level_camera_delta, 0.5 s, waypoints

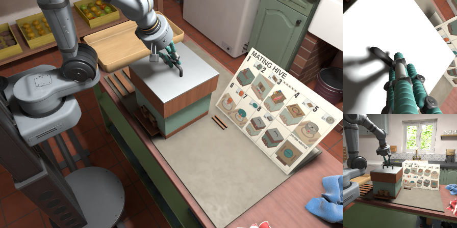R 10 645 769, 36 90 26, 73 -44 52, 19. Camera 942, 0 78 63, 100 0 0

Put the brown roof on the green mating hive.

R500500500500499500512
